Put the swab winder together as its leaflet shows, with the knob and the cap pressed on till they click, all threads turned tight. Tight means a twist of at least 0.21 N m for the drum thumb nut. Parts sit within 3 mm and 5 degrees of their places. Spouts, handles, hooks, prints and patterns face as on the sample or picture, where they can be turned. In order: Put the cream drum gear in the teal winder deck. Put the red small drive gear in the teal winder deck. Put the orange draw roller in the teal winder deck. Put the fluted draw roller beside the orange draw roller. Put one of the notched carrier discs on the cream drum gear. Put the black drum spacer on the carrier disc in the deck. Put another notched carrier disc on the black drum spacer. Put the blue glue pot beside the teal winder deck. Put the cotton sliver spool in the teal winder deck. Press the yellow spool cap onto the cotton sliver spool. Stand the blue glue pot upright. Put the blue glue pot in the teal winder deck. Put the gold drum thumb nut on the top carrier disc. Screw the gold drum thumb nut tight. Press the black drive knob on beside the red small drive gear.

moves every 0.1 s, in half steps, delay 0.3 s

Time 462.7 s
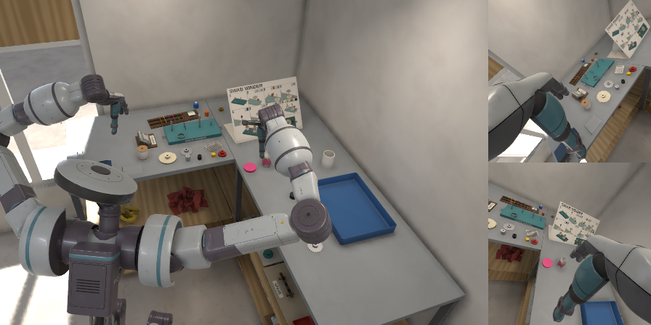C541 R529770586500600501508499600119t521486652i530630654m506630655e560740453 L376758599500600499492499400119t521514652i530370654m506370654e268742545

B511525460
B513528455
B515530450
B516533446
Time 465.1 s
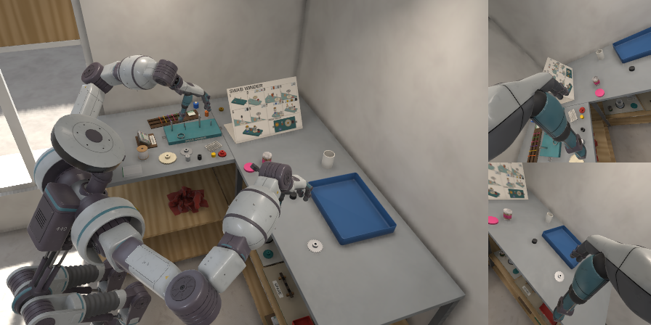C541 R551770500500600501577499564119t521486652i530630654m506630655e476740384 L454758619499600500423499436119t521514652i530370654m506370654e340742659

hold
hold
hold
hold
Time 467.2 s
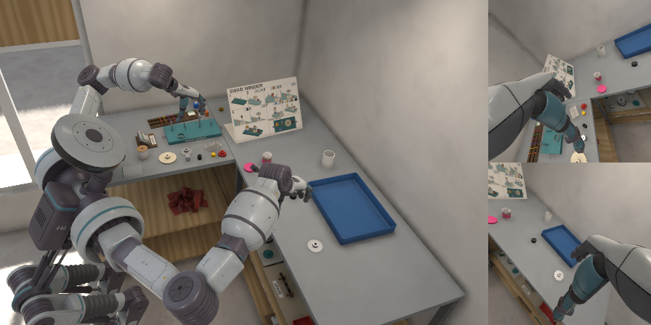C541 R551770499500600501578499563119t521486652i530630654m506630655e475740384 L446765624500600500423500436097t522502655i533386655m509383654e332748663

L450586533t500492499i500511500m500511500
L452588532498498501500t500490500i500511500m500511500
L452590532498496501500t499489500i500510500m500511500
L453588531t500489500i500505500m500506500
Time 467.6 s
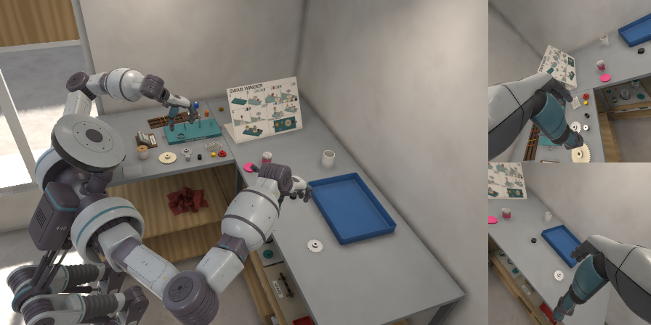C541 R551770499500600501578499563119t521486652i530630654m506630655e475740384 L435783631500600500424500435077t522496653i533400655m509397654e315759664

L455588530t500489500i500504500m500505500
L456590528500498500500t500489500m500504500e427534483
L456592528t500499500m500501500
L459592526502498499500t501489498i500506499m500507498
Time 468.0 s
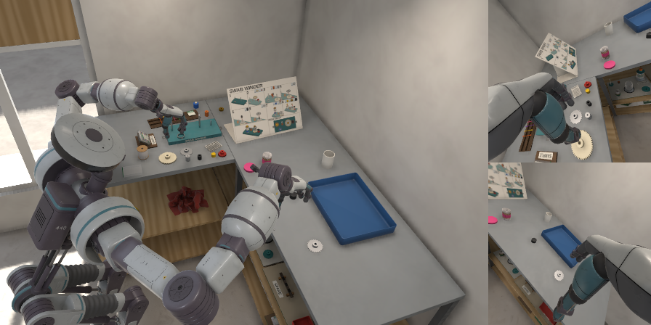C541 R551770499500600501578499563119t521486652i530630654m506630655e475740384 L425801638499600499425499434052t521483653i533412655m509410654e300769663

L464590522500498500500t500499500i501500500m500501500
L472584519500498500500t500496500i500499500
L481570512500498500500t500492499i499502499m500503499
L489552506t499501500i500499500m500499500
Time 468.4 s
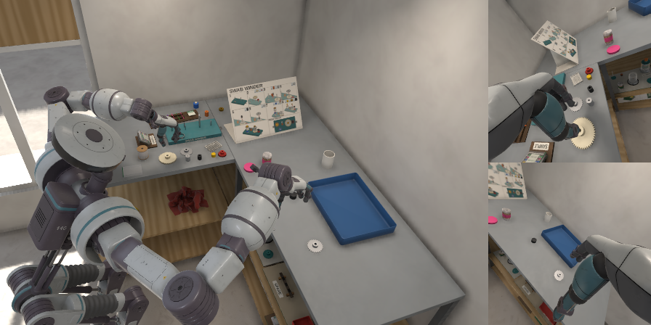C541 R551770499500600501578499563119t521486652i530630654m506630655e475740384 L416820643500600500426499433040t522475653i533415654m509413654e286777659

L497526502t499501500i500498500
L498508501
hold
hold
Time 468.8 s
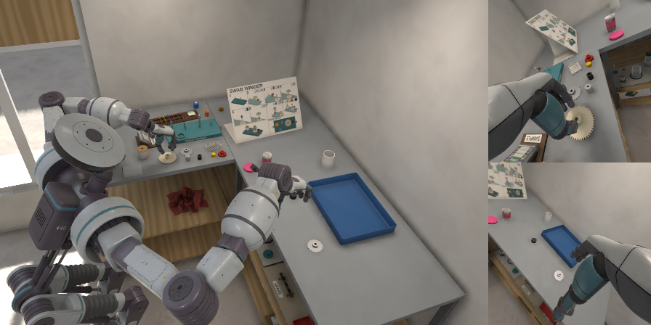C541 R551770499500600501578499563119t521486652i530630654m506630655e475740384 L412835646500600499427499432031t522467652i533417654m509416653e279781656

L500510500
L500520500
L500526500
L500526500
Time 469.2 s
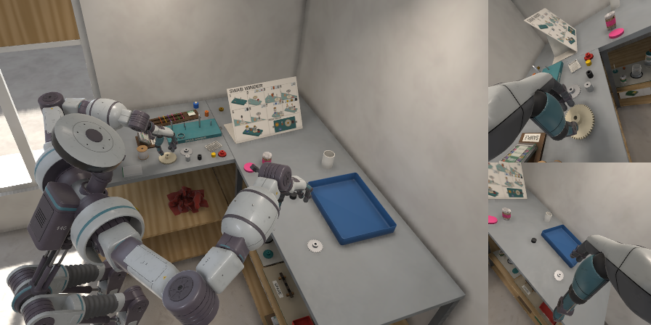C541 R551770499500600501578499563119t521486652i530630654m506630655e475740384 L411836646500600499427499432037t521471653i533413654m509414654e279781656

L500524500
L500520500
L500512500
hold
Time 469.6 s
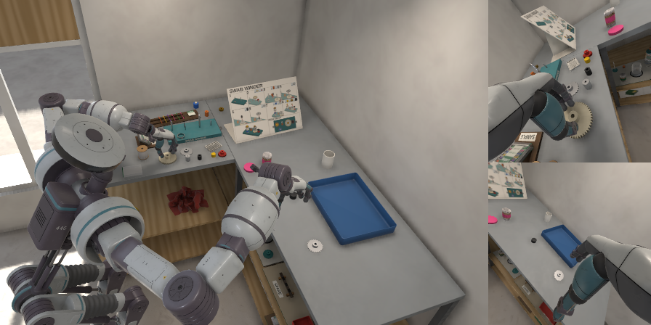C541 R551770499500600501578499563119t521486652i530630654m506630655e475740384 L411840646499600499427499432037t521471653i533413654m509414654e279783656

hold
Lt500499500m500501500
Lt500496500i500504500m500504500
hold
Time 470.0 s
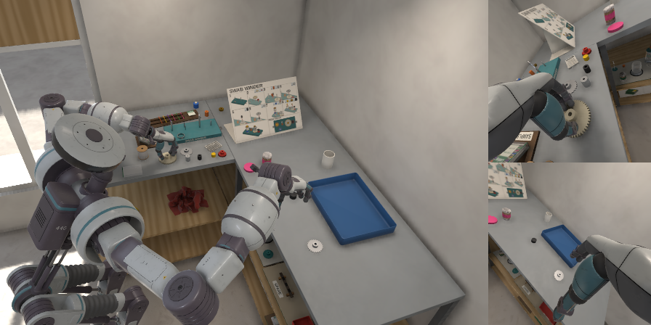C541 R551770499500600501578499563119t521486652i530630654m506630655e475740384 L411843646500600499427499432037t521471653i533413654m509414654e279783656

Lm500504500
Lt500497500i500504500m500504500
Lm500504500
Lt500497500i500504500m500504500
Lt500497500i500504500m500504500
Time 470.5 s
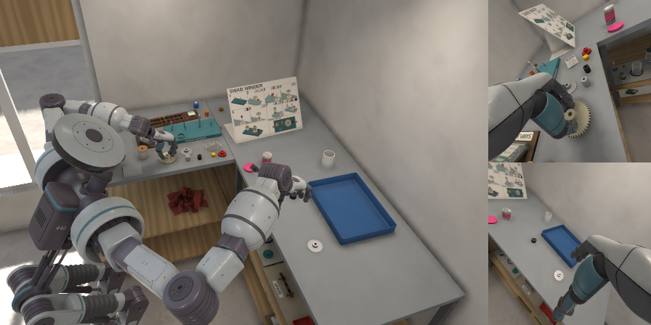C541 R551770499500600501578499563119t521486652i530630654m506630655e475740384 L411843646500600499427499432029t521467653i533417654m509418654e279783656

Lt500497500i500504500m500504500
Lt500502500i500499500m500504500
Lm500504500
Lt500497500i500502500m500500499
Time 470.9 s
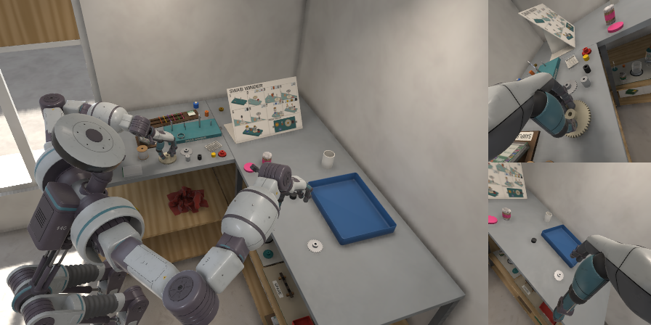C541 R551770499500600501578499563119t521486652i530630654m506630655e475740384 L411843646500600499427499432022t521464653i534422654m509423654e279783656

Lt501491498i500505499m500501499
Li500504499m500500499
L500498500t500494499
L501482502i499503499m500502499e503490500
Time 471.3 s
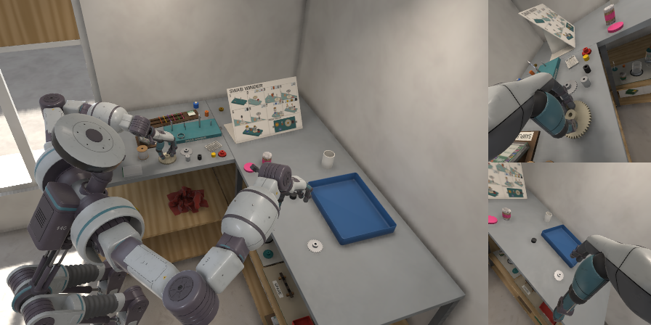C541 R551770499500600501578499563119t521486652i530630654m506630655e475740384 L411843646500600499427499432021t521465653i534422655m509425654e279783656

L504462505500498500500t500493499i499504499m500503499e504486502
L513442520e514482505
L524432537t501492498i499505499
L535430559500498500500t501491498m500504499
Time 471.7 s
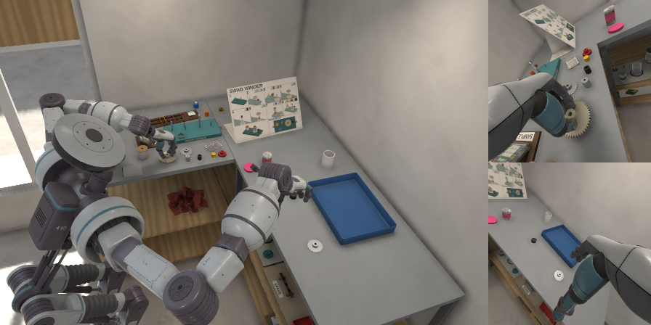C541 R551770499500600501578499563119t521486652i530630654m506630655e475740384 L412841646500600499427499432020t521463653i534422654m509424654e279783656

L542438571t501490497i499506498
L548446582503496500500t501489497i499507498m500506498
L550450585
L550454585502498499500e545484516
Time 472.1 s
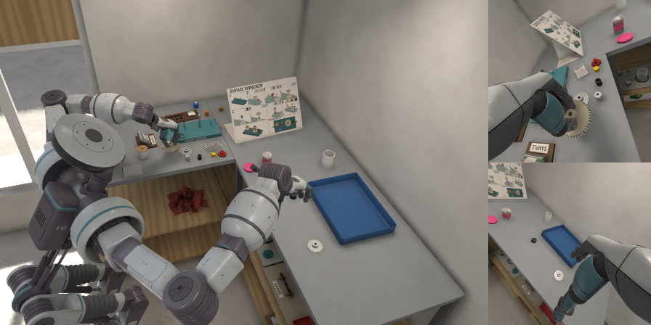C541 R551770499500600501578499563119t521486652i530630654m506630655e475740384 L417828655500600499428499431019t521463653i533422655m509425654e283779657

L550460588502498499500e548480514
L551462590502496499500
L551466590
L551476590502498499500
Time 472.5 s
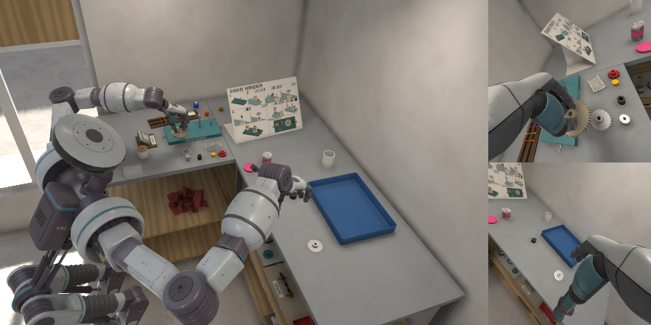C541 R551771499500600500578499563119t521486652i530630654m506630655e475740384 L427818673499600500429499430018t522462653i534423654m509425654e292777661

L553474593503498498500e557486512
L552480588
L549488584502496499500
L538502566
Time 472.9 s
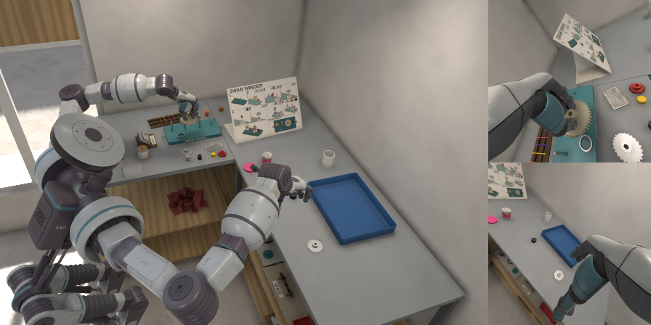C541 R551770499500600500578499563119t521486652i530630654m506630655e475740384 L438811692500600500430500429018t522462653i534423654m509425654e303774664

L526514548
L512512526
hold
L500500500
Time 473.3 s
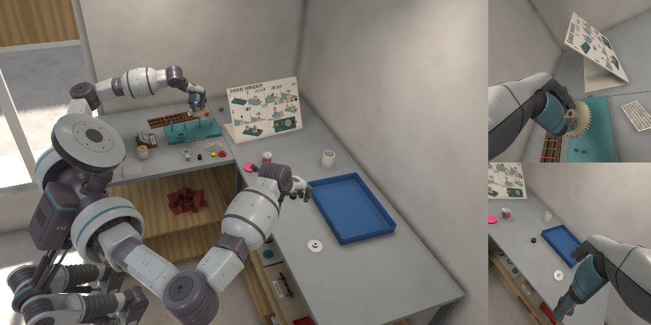C541 R551770499500600500578499563119t521486652i530630654m506630655e475740384 L447810707500600500431500427018t522462653i534423654m509425654e316773666

hold
L500502500502500499500
hold
L500502500
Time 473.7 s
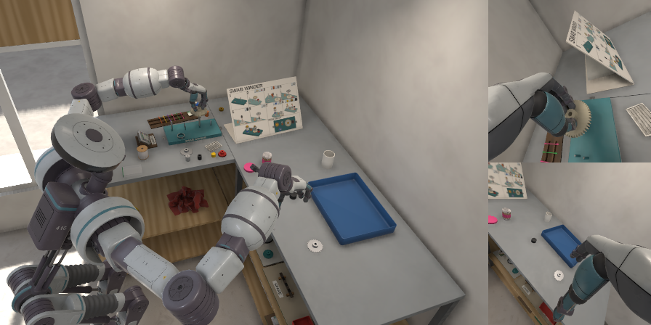C541 R551770499500600501578499563119t521486652i530630654m506630655e475740384 L448811710500600501431500427018t522462653i534423654m509425654e317773666

L500506500
L501510502
L501512502
L500510500
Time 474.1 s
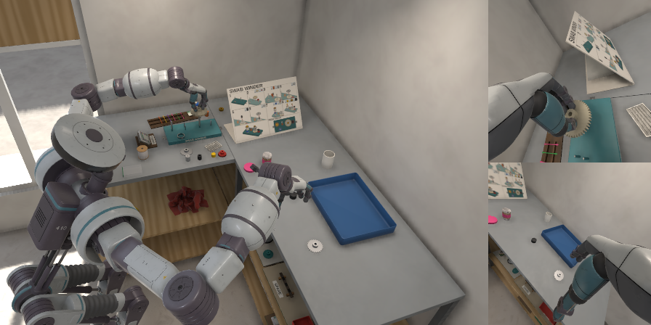C541 R551770499500600501578499563119t521486652i530630654m506630655e475740384 L448811710501600501431501427018t522462653i534423654m509425654e317774666

L500510500
L500510500502500499500
L500510500
L500510500
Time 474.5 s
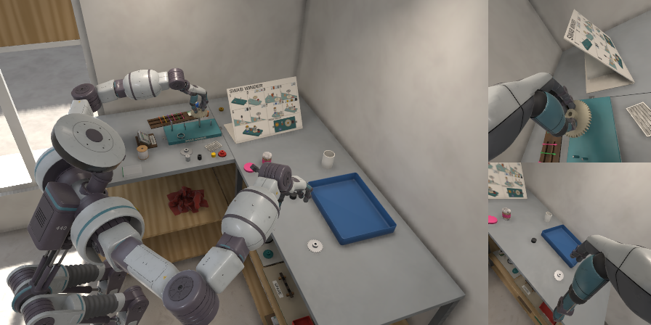C541 R551770499500600501578499563119t521486652i530630654m506630655e475740384 L448814710501600501431501427018t522462653i534423654m509425654e317775666

L500512500
L500510500
hold
hold
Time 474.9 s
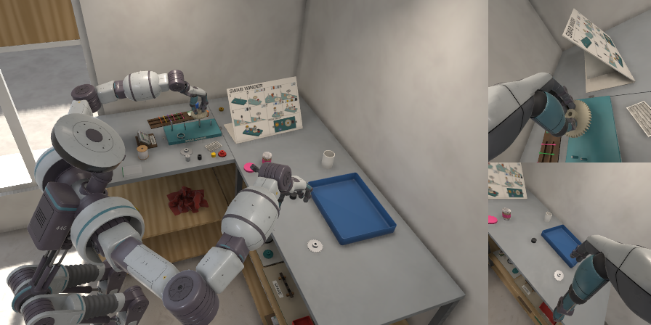C541 R551770499500600501578499563119t521486652i530630654m506630655e475740384 L448816710501600502431502427018t522462653i534423654m509425654e317775666

hold
L500514500e500496500
L500528500
L499540498
L500542500
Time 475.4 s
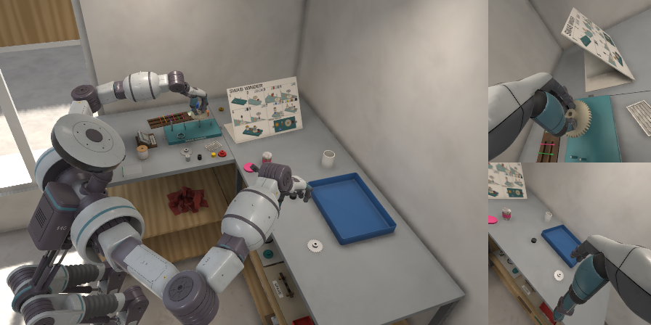C541 R551770499500600501578499563119t521486652i530630654m506630655e475740384 L448817710501600502431502427018t522462653i534423654m509425654e316776666

L500544500
L500544500
L499544498
L500542500
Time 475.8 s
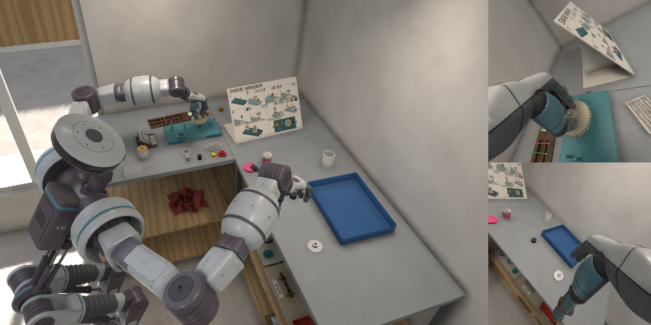C541 R551770499500600501578499563119t521486652i530630654m506630655e475740384 L448825710501600502431502427018t522462653i534423654m509425654e316778666

L500538500e500506500
L500532500t501492498i500505499m499504499
Lt500497500i500502500m500501500
L499506498t500501500i500499500m500499500
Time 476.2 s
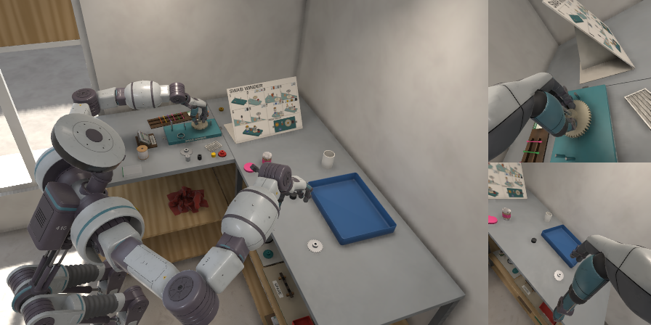C541 R551770499500600501578499563119t521486652i530630654m506630655e475740384 L448834710501600502431502427018t522462653i534423654m509425654e315781666

hold
L500500500m500499499
Lt500501500i500499500
Lt500503500i500497500m500497500
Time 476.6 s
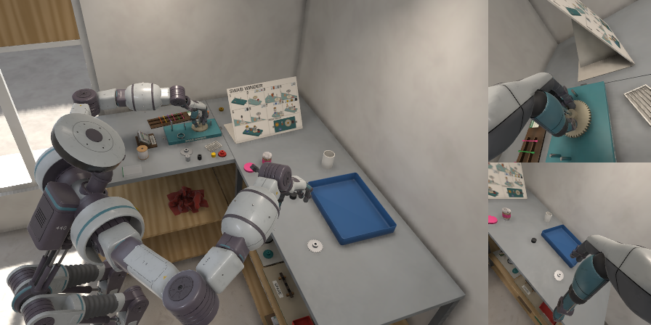C541 R551770499500600501578499563119t521486652i530630654m506630655e475740384 L448837710501600502431502427021t521464653i534421655m509424655e315782666

Lt500504500m500497500
Lt500502500
Lm500496500
Lt500499500
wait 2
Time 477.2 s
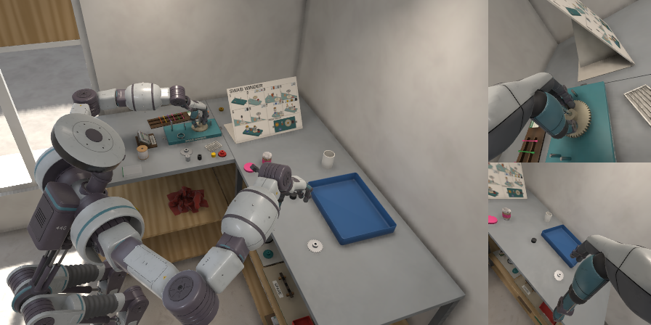C541 R551770499500600501578499563119t521486652i530630654m506630655e475740384 L448837710501600502431502427028t521467653i534418655m509420654e315782666

L500476500
L500448500
L500420500
L500410497e508470501
L507418490e510466500
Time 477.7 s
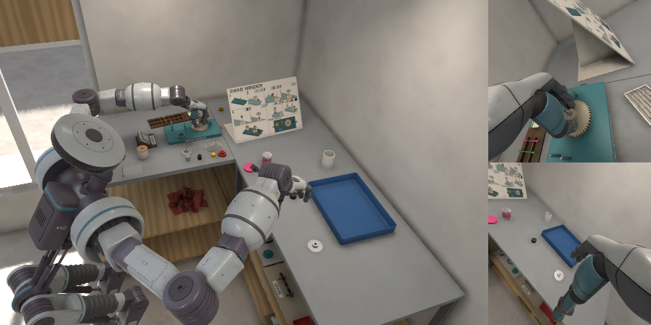C541 R551770499500600500578499563119t521486652i530630654m506630655e475740384 L448836710501600502431502427029t521466653i534418655m509417654e315781666

L518436474
L537466449498500501500
L551498426
L560516411500502503500e552498503
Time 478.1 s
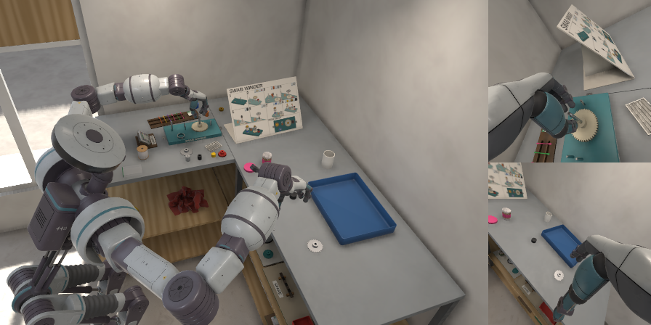C541 R550771499500600500578500563119t521486652i530630654m506630655e475741384 L448819709501600502431502427029t521466653i534418655m509417654e316776666

L562526407t500499500i500501500m500501500e554496501
L561530408t500497500i500502500e558500501
L561538408498500501500t501494499i499504499m500503499e558510501
L561540408t500499500i500501500m500500501e564510499
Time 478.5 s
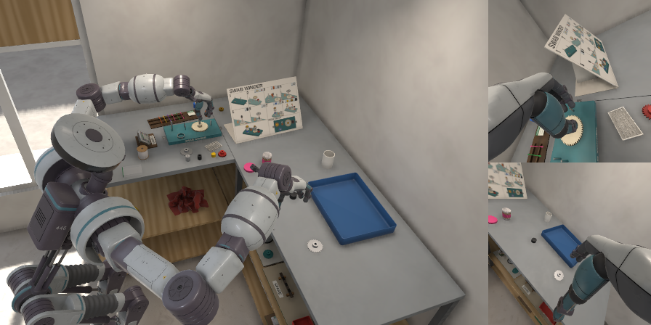C541 R551770499500600500578499563119t521486652i530630654m506630655e475740384 L457816695500600501431501428029t521466653i534418655m509417654e324774667

L559544409t500501500i500499500m500500501e568510496
L556546415e564510494
L552550423497500500500
L538550441
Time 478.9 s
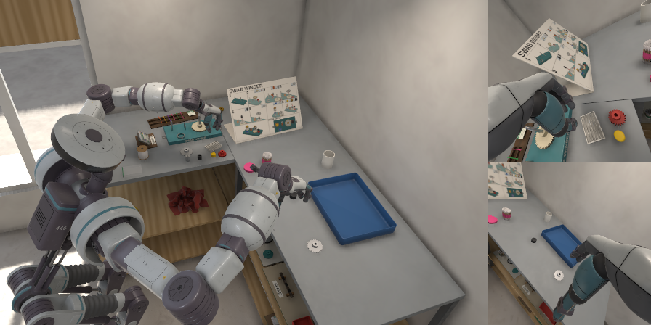C541 R550771499500600500578499563119t521486652i530630654m506630655e475740384 L470823676499600501431500428022t522462653i533421654m509419654e336775667

L525546461
L511528481
L504510495
hold
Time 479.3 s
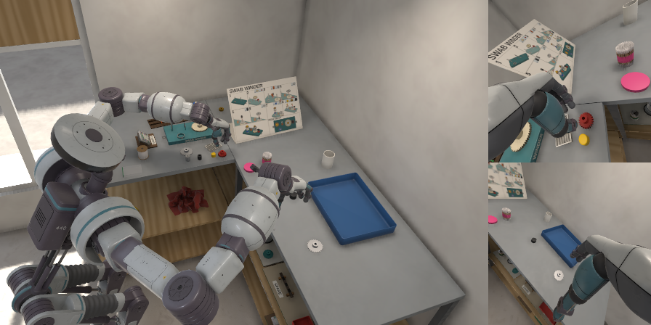C541 R551770499500600500578499563119t521486652i530630654m506630655e475740384 L480833661499600500431499428025t522465653i534419655m509419655e349778666

L500498500
L500502500
L500512500500502500500
L500524500
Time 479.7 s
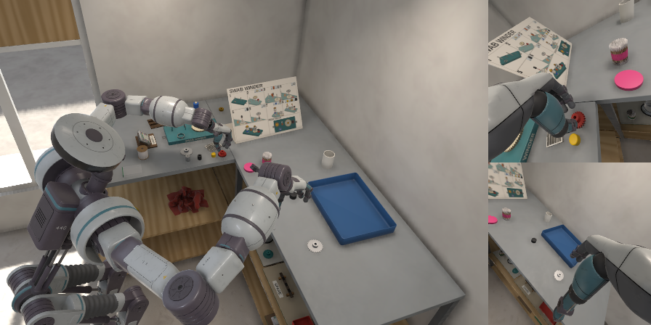C541 R551770499500600500578499563119t521486652i530630654m506630655e475740384 L482837658499600500431499428026t522465653i534419655m509419655e350780666

L500530500e500508500
L502528499e504506499
L502518499
L500508500
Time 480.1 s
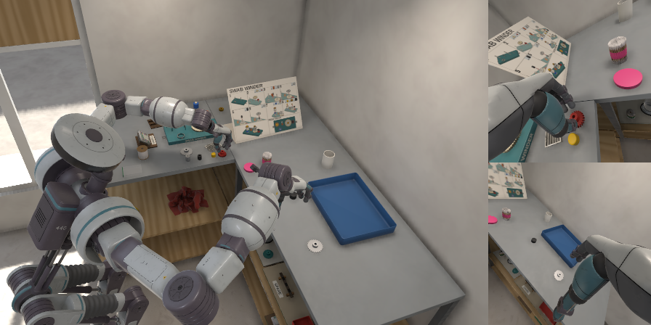C541 R551770499500600501578499563119t521486652i530630654m506630655e475740384 L482839658499600500430499428026t522465653i534419655m509419655e350781666

hold
hold
Lt500499500i500502500m500503499
Lt500496500i500505500m500506499
